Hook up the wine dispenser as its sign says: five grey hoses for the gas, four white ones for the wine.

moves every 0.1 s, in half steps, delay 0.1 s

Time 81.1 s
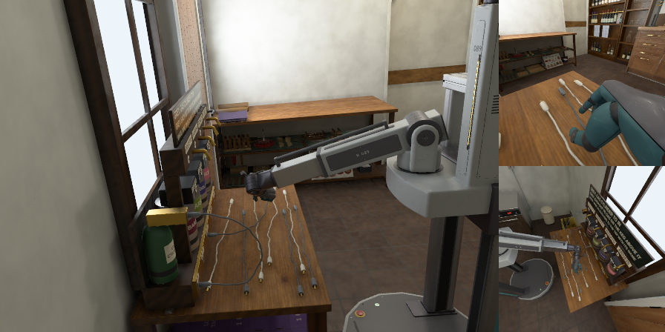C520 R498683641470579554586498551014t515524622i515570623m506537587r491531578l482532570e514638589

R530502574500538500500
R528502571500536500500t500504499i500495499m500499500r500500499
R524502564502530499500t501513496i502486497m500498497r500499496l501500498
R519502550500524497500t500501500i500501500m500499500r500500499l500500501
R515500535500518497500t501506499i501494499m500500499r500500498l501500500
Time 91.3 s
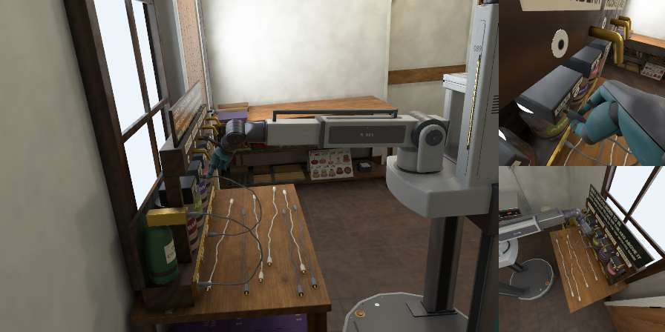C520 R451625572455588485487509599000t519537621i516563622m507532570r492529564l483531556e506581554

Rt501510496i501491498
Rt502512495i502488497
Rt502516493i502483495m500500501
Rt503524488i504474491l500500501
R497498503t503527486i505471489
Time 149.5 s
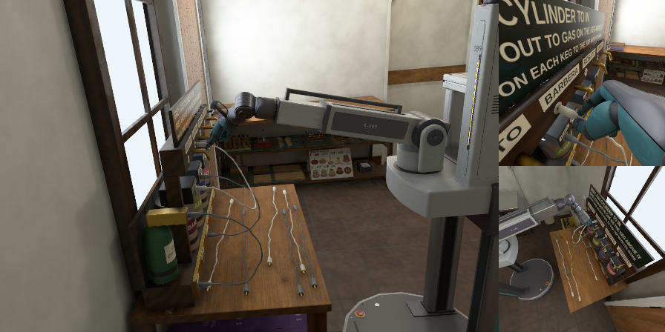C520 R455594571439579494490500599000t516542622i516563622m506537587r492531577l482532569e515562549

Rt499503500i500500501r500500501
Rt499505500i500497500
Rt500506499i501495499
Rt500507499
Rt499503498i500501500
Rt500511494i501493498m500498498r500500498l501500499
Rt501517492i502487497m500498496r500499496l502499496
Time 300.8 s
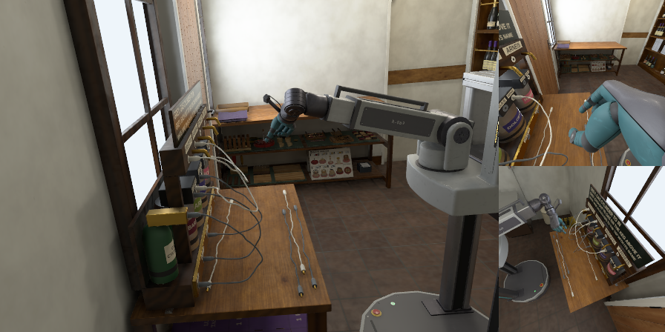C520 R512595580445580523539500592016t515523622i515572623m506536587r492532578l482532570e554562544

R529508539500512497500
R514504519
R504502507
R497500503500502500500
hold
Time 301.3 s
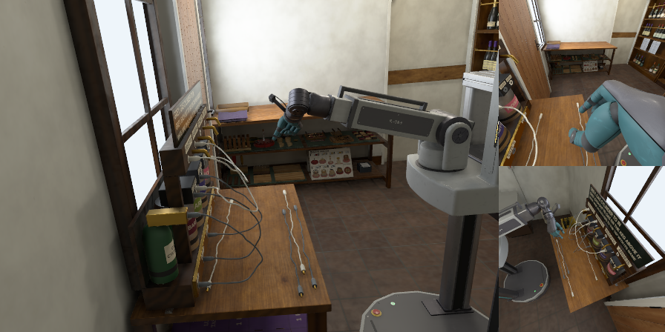C520 R518596587448581527545500589016t515523622i515572623m506536587r492532578l482532570e558564550

hold
hold
hold
B501496500
B504486500
B508472499
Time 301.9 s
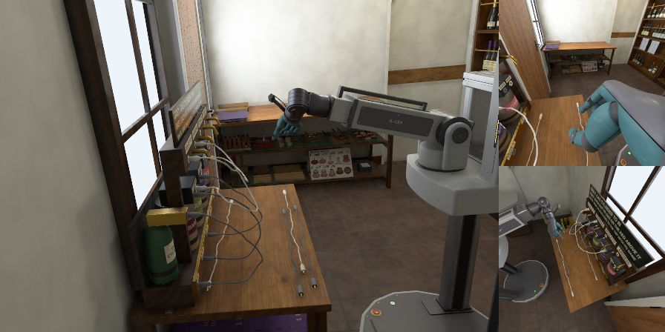C520 R517596588448581527546500589016t515523622i515572623m506536587r492532578l482532570e558564550

B512460499
B514451499
B515447499
R500500500 B515449499
B513455499
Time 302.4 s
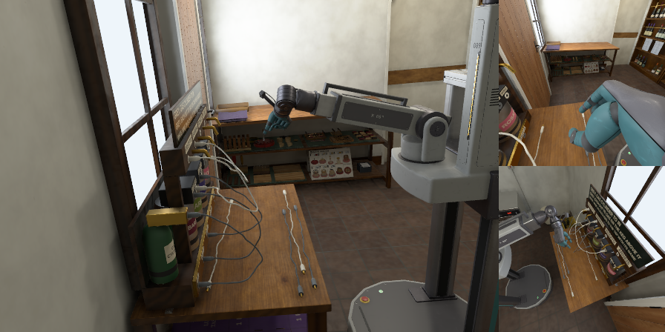C520 R510596614448581527546500589016t515523622i515572623m506536587r492532578l482532570e551564574

B510464499
B506477499
B503491500
hold
hold
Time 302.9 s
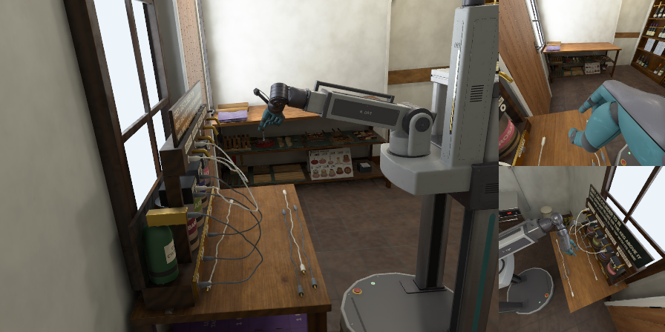C520 R506596628448581527546500589016t515523622i515572623m506536587r492532578l482532571e546564590

hold
hold
hold
hold
R498504501t500502500i500498500
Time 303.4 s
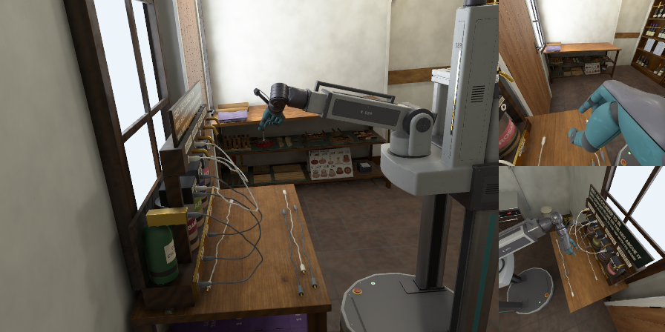C520 R506596627448581527546500589016t515523622i515572623m506536587r492532578l482532571e546564590

R498520510500502500500i500499500
R497542518501504502500
R497566527501506502500
R498582534501510502500
R497592540501510502500
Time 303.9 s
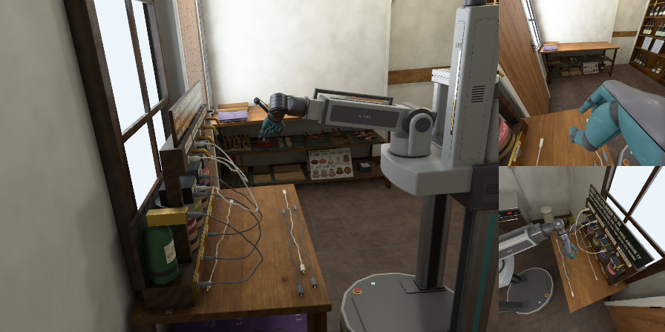C520 R506607632448580530550500587014t516525622i515571623m506536587r492532578l482532571e545571592

R496598541501510502500
R497600540501510502500
R499600541501512502500
R499600541501512502500
R496600541501510502500
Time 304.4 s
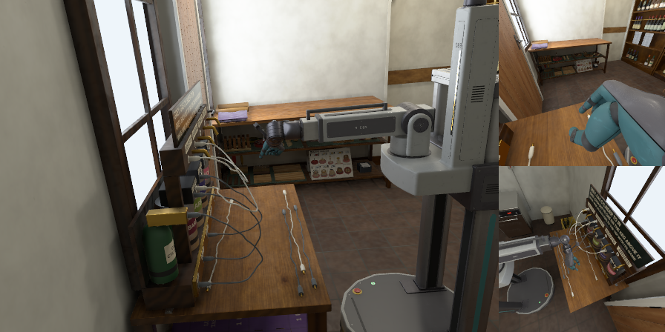C520 R505635643450578537559499581014t516525622i515571623m506536587r492532578l482532571e542594599

R495600539503510500500
R495598539503510500500
R489598539501510502500
R482598537501512502500
R467594532501512502500
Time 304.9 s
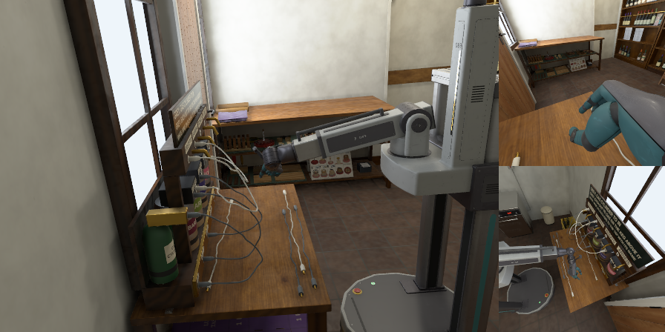C520 R504663654453576544567499574014t516525622i515571623m506536587r492532578l482532571e536618607

R449588526503510500500
R429574516503510500500
R414558508502508499500
R408540501500506500500
R412530497500506500500
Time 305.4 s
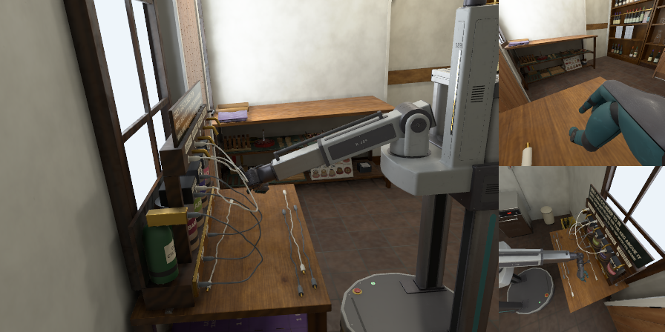C520 R486684660457575550574497568014t516525622i515571623m506536587r492532578l482532571e515639611

R429520495500504500500
R451514495501502502500
R476506497
hold
hold
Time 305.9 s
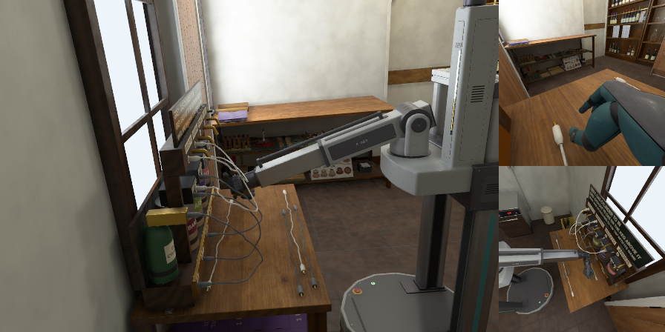C520 R472688659458574553576497565014t516525622i515571623m506536587r492532578l482532571e497645610

R500500503
R497502503
R482506507
R465514512
R455526515
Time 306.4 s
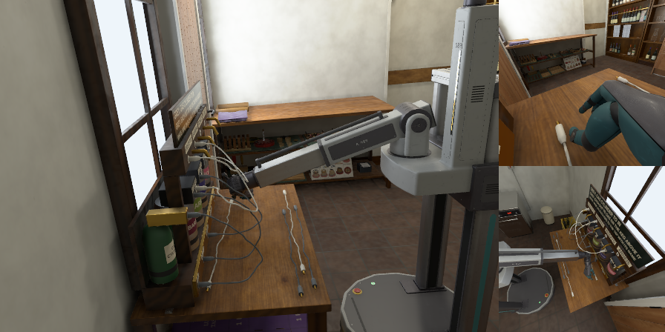C520 R469689660458574552576497565014t516525622i515571623m506536587r492532578l482532571e495646611

R456534517500498500500
R471536512
R488532508
R495518504
Rt498499500
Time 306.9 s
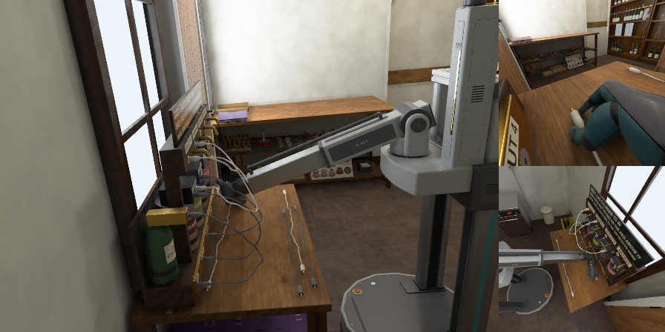C520 R461697662457574552575497566013t518526622i515571623m506536587r492532578l482532571e487653614

R500506503
Rt496498501
R500504503t495497501
R500502503t494497501
R500500503t495499501i500495500
R498500501t497504500i501492499
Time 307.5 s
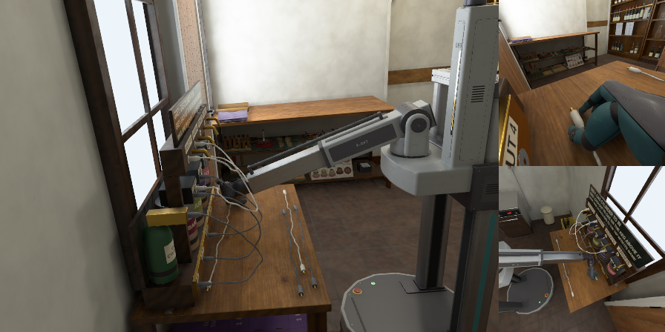C520 R462697663457574552575497566013t518525622i515571623m506536587r492532578l482532571e487654614

R498502501
R498504501t498505500
Rt498505500i500499500
R500506503i500501500
Rt497500499
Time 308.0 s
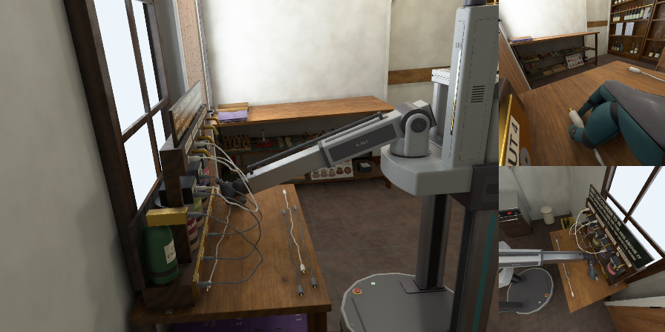C520 R461697662457574552575497566007t518528623i516564622m506536587r492532578l482532571e487653614

R500508503t497504499i500499500
R500510503t498512496i501491498m500499497r500499497l501500498
Rt498519494i502484496m500498496r500499496l502499496
Rt498520493i502483495m500498496
Rt498515494i502483495m500498496r500499496l502499496
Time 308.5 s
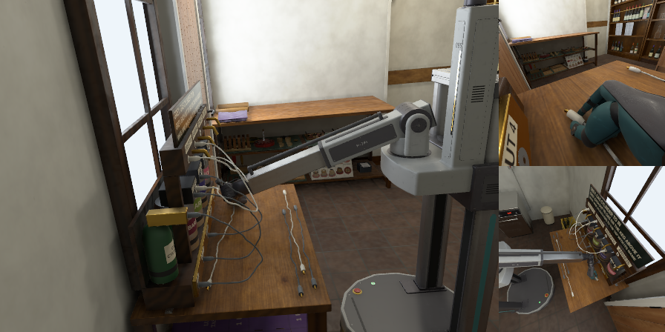C520 R462698662457574552575497566000t518535621i516562622m506535584r492531576l483532568e487654614

Rt499514495i502484496m500498496r500499496l501499496
R498506501499500498500m500499496r500499496l501499496
Rt500515495i503482495m500499496r500499496l501499496
R501504504m500499496r500499496l501500496
R508492515m500499496r500499496
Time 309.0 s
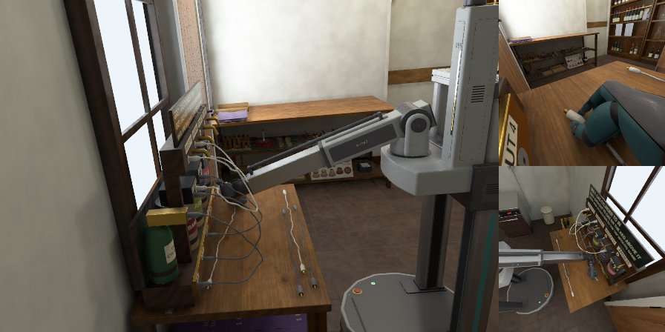C520 R462698663458574552575497566000t518535621i516561622m506533578r492530571l484530562e486654614

R517474528t499516494m501499496r500499496l500500498
R528456544499494498500t500515494i502487496m501499496r500499496l500500498
R539446559497486500500t501510497i501494499m500500496r500500496
R543440571497484500500t501508498i500496499r500500496l500501499
R543436574497482500500t502507498i501494499m500501498
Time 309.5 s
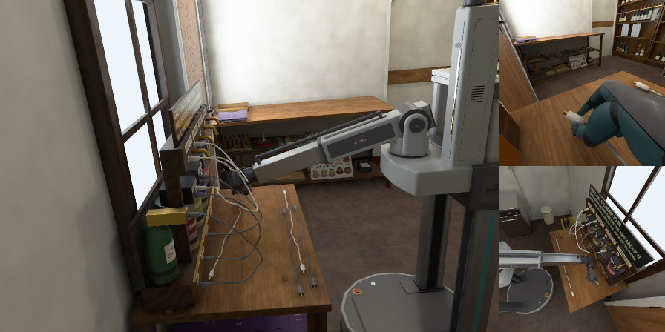C520 R469688674455575548571498571000t516534621i516561622m507532572r492529566l483530558e495646623

R542432572497480500500
R542426569497480500500
R538420562497480500500m500500499
R533414553499480498500
R529410546499480498500t502508497i501493498
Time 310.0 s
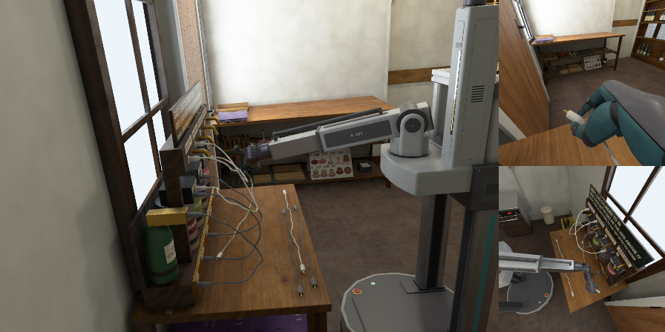C520 R479667692447577535556500583000t517534622i516561622m507532570r492529564l483531557e514626641

R526406539499480498500t502511497i501491498
R523402536500480497500t502512496i501488497l501500500
R522402531500480497500t502514495i502486496
R521402530499480498500t502515494i502484495
R521400530499482498500t502517493i503483495r499500498
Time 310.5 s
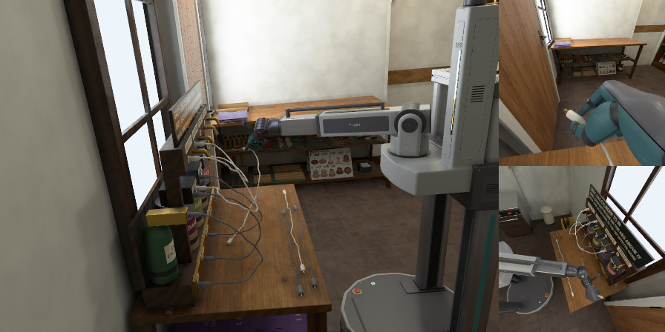C520 R486640702443579523538500592000t518535621i516561622m507532570r492529564l483531557e528602652

R519400531502482499500
R517402528502480499500t502518493i503482494
R508410515499476498500i503481494
R492428494497472497500
R467476465497474497500
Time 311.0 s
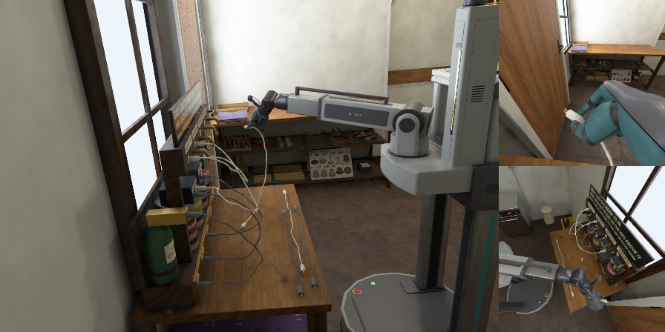C520 R490613708441580510518501598000t519535621i516561622m507532570r492528564l483531556e538579661

R447524440497480497500
R440544425496482498500
R443548422496482501500
R447544418496480501500
R450538416494478502500
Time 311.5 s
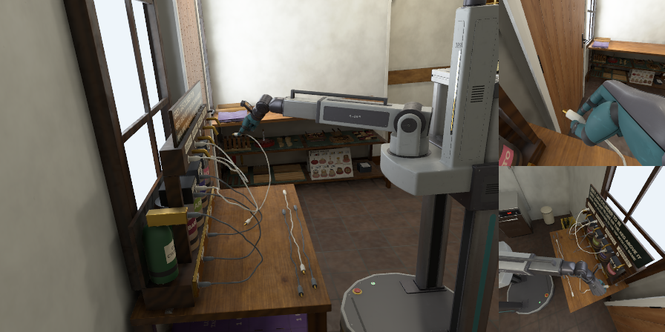C520 R476620689441581496499504600000t519536621i517561622m507532570r492528564l483531556e532581654

R453528416493480504500
R454522423493482504500
R450514446495486504500
R445508468497490503500
R450504488
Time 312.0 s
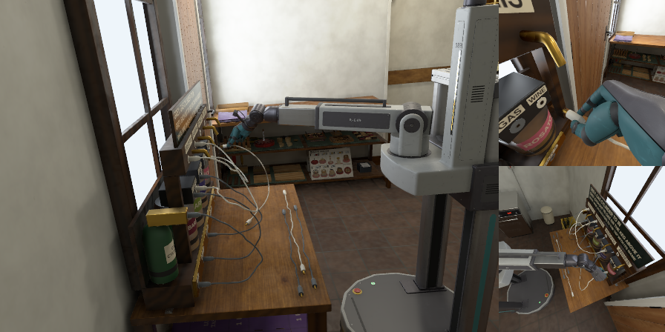C520 R463626669440578483483508598000t519536621i517561622m507532570r492528564l483531556e525587643

R458500497t502511496i501487496
R476500500t501506498i500492498
R493500501
hold
hold
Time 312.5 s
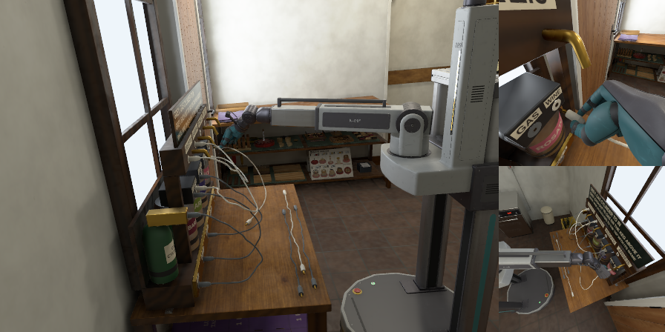C520 R455626668441578482481508598000t519535621i516562622m507532570r492528564l483531556e517587642

hold
hold
hold
R491496502499496498500
R486494505500492497500
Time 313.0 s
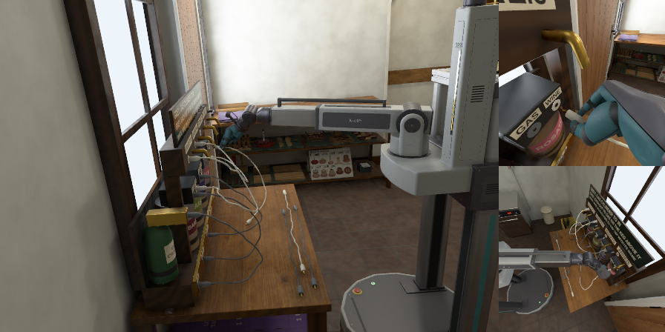C520 R455626668441578482481509598000t519535621i516562622m507532570r492528564l483531556e517587642

R485492508500490497500
R487492506500492497500
R490496504500496497500
hold
hold
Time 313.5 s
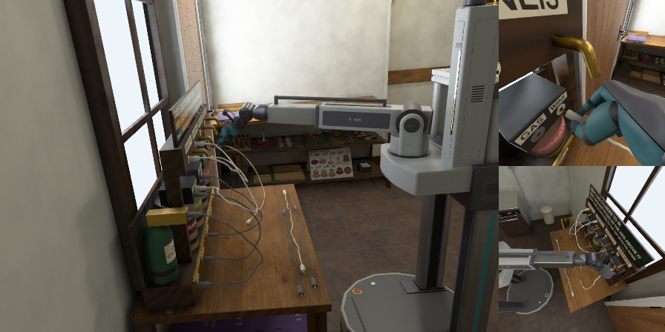C520 R452625669444580478475509596000t519535621i516562622m507532570r492528564l483531556e514585646

R500500500
hold
hold
hold
R499502498
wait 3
R494500500
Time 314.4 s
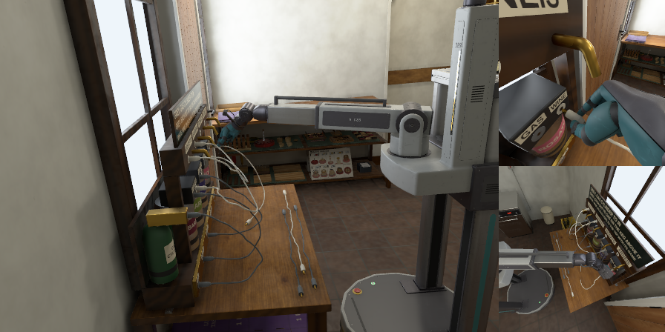C520 R452625669444580478475509596000t519535621i516562622m507532570r492528564l483531556e514585646

R490500501
R489500502
R490500501
hold
Rt501508498i501491498
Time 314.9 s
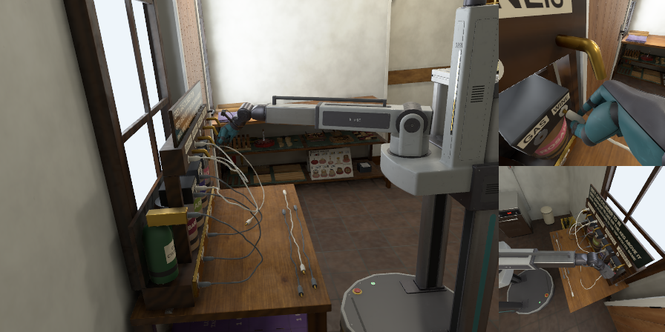C520 R450625670444580478475509596000t519535621i516561622m507532570r492528564l483531556e512585646

Rt501510497i501489497
Rt502512496i502487497
Rt502514495i502486496
Rt502519492i503481494m500500501r500501499
Rt503527487i505473489l500500501
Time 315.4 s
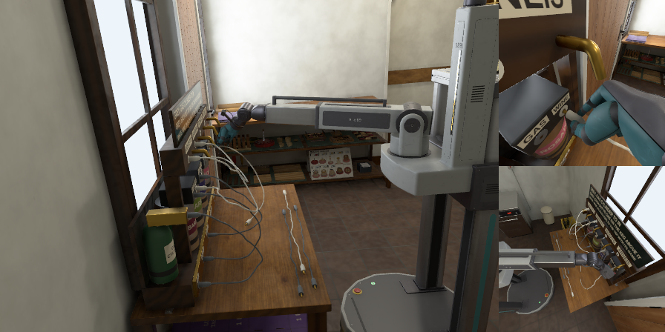C520 R450625669444580478475509596000t519535622i516561622m507532570r492528564l483531556e512585646

Rt503528485i505471488
Rt503529485i506470487
Rm500500499
R496500498
R493500498l501500500
R490500498
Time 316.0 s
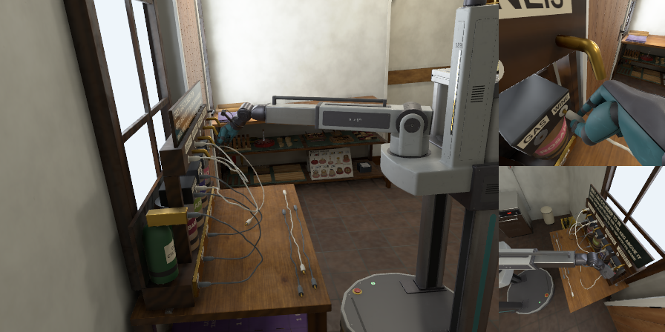C520 R450625669444580478475509596000t520536621i516560622m507532570r492529564l482531557e512585646

R486500496
R483502496
R482502495
hold
R489502496
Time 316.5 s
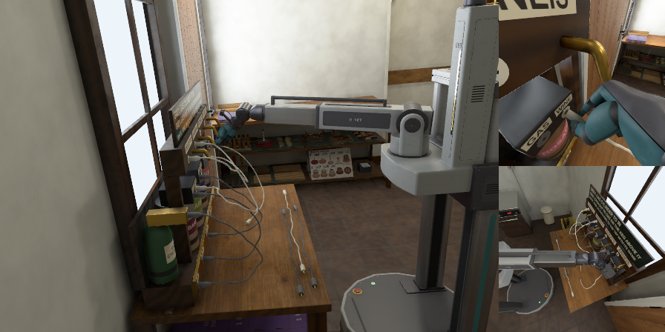C520 R449625669444580478475509597000t519536621i516560622m507532570r492529564l483531556e510585646

hold
hold
R492502497t502520491i503481493
R495502497t501505499i501495499
R499500498500500500500t500499500i500501500r500500501
R500500500r500500501
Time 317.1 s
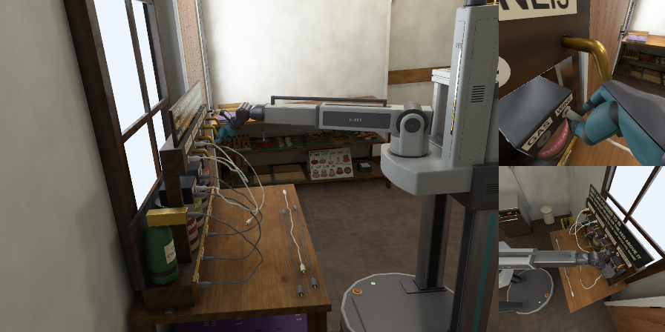C520 R449625669444580478475509597000t519536622i516562622m507532570r492529564l483531556e510585646

R500500500t500499500r500500499
R502500499500502500500t500499500i500499500r500500499
R509502498504508502500t500496499i500503500
R516504494510514505500t498491500i499507501m500501507r500500503l500499504
R519506494512518505500t497489500i499512500r499501506l500500508
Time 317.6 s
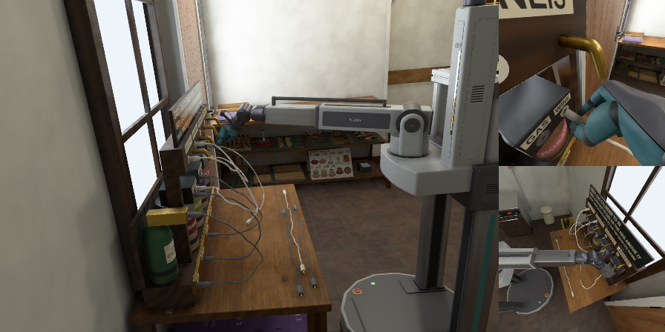C520 R450625669442580482480507598001t519532621i516564622m507532570r492529564l483531556e511585644

R517506496511518504500i499508500m499502512r499500505l500500506
R510504496505512503500t498496500i500503500m499502507r499499506l500502509
Rt498499500m499502506r500500506
Rm500501503
Rm500501503l500501504
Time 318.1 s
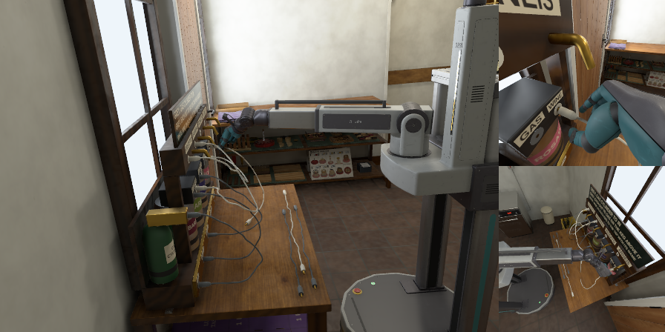C520 R454626668438579493490500599016t516523622i515572623m506535582r492529575l482531567e514589637

Rm500501503r500501502
Rm500501503
R500502500t500501500i500498500r499501501l500501502
Rt500505500i500495500
Ri500495500
Ri500495499
Rt500504500i501495499
